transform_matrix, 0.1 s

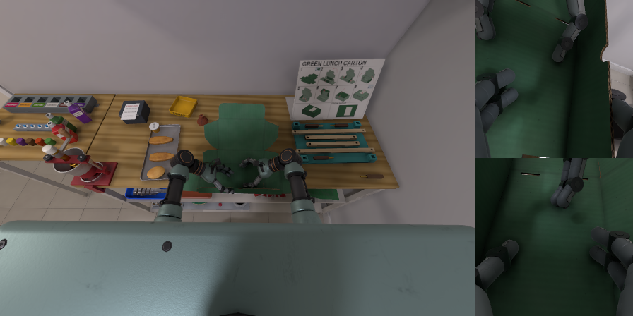R 418 -31 22, -1 75 -66, 99 9 9, 79, tips 0 -48 146, 12 47 146, -12 48 147. L 377 36 40, -11 -76 -64, -94 -12 31, 84, tips 0 53 145, 12 -50 147, -12 -48 146. Base. Head 1 62. Camera 112 1 761, 47 0 -88, 1 -100 0
right matrix: -0.123 0.992 -0.010 0.418 0.657 0.089 0.748 -0.031 0.744 0.086 -0.663 0.022; gripper: 0.079; thumb: 0.000 -0.048 0.146; index: 0.012 0.047 0.146; middle: -0.012 0.048 0.147
left matrix: 0.312 -0.943 -0.114 0.377 -0.636 -0.118 -0.762 0.036 0.705 0.310 -0.637 0.040; gripper: 0.084; thumb: 0.000 0.053 0.145; index: 0.012 -0.050 0.147; middle: -0.012 -0.048 0.146
base: 0.000 0.000 0.000
head: 0.010 1.080

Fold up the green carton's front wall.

right matrix: -0.148 0.989 0.013 0.415 0.670 0.091 0.737 -0.034 0.728 0.118 -0.676 0.031; gripper: 0.078; thumb: 0.000 -0.048 0.147; index: 0.012 0.042 0.146; middle: -0.012 0.043 0.146
left matrix: 0.334 -0.932 -0.138 0.372 -0.643 -0.119 -0.757 0.036 0.690 0.341 -0.639 0.028; gripper: 0.080; thumb: 0.000 0.046 0.146; middle: -0.012 -0.051 0.147
